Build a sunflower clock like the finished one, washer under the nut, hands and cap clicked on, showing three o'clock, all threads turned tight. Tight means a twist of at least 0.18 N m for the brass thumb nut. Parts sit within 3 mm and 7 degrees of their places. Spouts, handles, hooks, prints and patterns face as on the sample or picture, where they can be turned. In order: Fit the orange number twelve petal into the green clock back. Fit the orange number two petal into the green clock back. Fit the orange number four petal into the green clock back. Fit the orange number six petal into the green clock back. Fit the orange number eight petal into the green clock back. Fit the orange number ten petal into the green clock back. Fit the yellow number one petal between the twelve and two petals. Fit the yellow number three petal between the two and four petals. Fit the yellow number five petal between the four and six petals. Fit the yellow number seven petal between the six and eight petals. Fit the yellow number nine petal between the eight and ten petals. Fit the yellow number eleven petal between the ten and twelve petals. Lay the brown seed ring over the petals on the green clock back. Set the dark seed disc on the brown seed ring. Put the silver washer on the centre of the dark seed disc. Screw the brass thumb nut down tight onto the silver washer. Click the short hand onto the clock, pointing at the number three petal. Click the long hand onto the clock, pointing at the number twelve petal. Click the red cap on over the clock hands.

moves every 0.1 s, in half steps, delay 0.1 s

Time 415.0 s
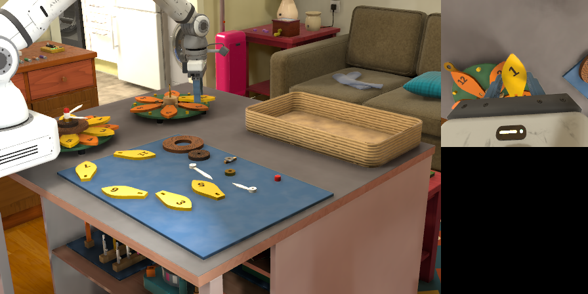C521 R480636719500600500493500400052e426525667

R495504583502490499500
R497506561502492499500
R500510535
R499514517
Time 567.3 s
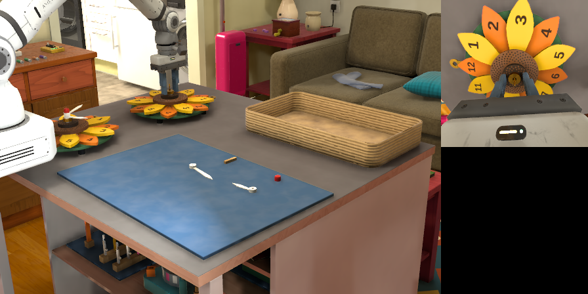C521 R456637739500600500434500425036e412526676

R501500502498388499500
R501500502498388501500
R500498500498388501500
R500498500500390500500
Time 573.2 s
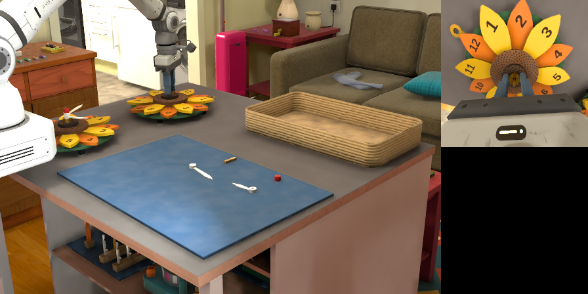C521 R456637739500600500469500405024e412526676

hold
R500500500500504500500
R500500500500512500500
R500500500500518500500
R500500500500518500500
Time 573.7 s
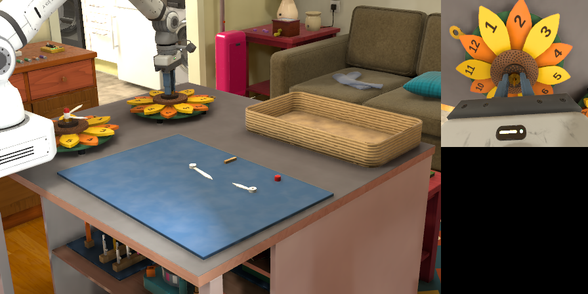C521 R456637739500600500465500406024e412526676

R500500500500512500500
hold
hold
R500500500500502500511
hold
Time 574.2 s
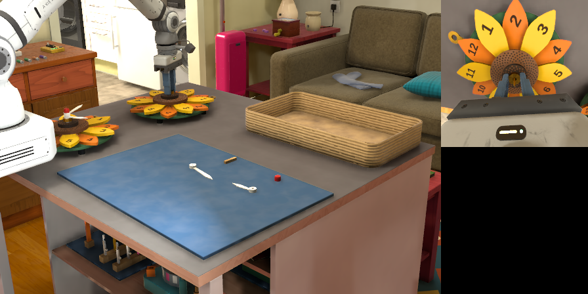C521 R456637739500600500460500408024e412526676

hold
hold
R500498500
R500490500
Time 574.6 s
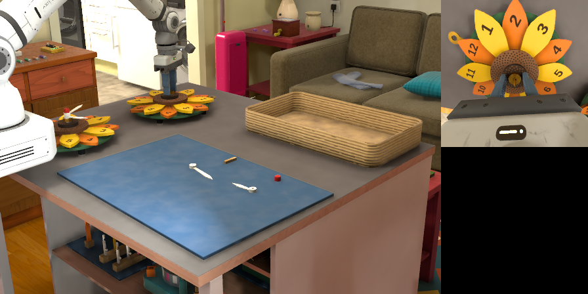C521 R456637739500600500459500409035e412526677

R500478500
R499464498
R501456496
R505456488
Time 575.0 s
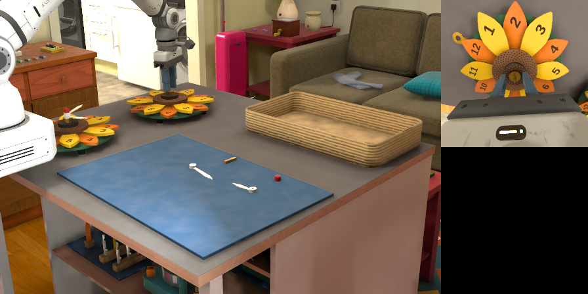C521 R456633739500600500459500409035e411524675

R509464474500502500500
R516478454500504500500
R524490434500504500500
R532496418500504500500
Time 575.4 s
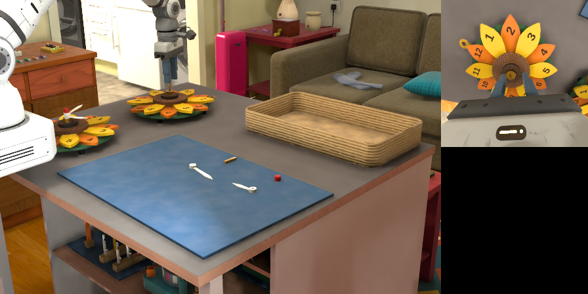C521 R458626733500600500458500409035e411518671

R535498406500506500495
R535500400500506500500
R537500399498506501500
R537500399498506501500
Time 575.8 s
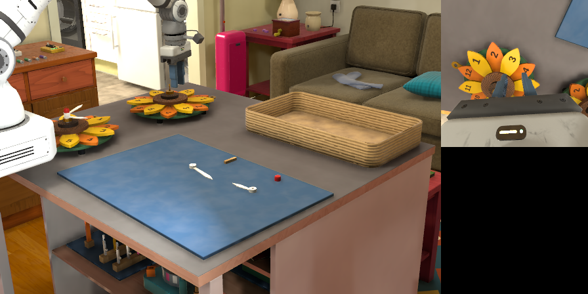C521 R466625714500600500454500411030e414511660

R537498399500506500500
R537498399500506500500
R537500399500506500500
R538500401498506501500
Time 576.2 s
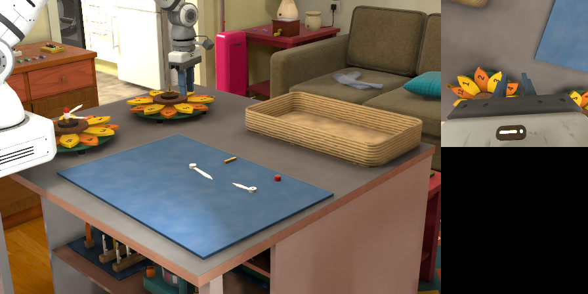C521 R474625692500600500450500413030e419506649

R537498399498506501500
R535498400499506498500
R537498399499506498500
R537500399498506501500
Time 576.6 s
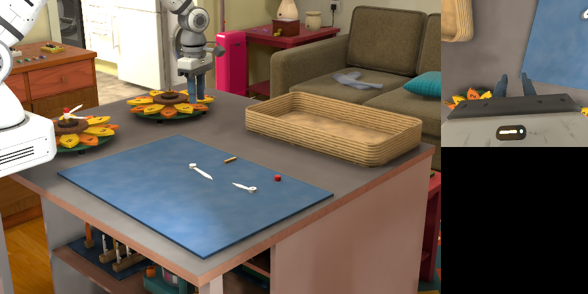C521 R482625671500600500447500415030e423503638

R537500399498506501500
R535500400500506500500
R535498400500506500500
R537500399498506501500
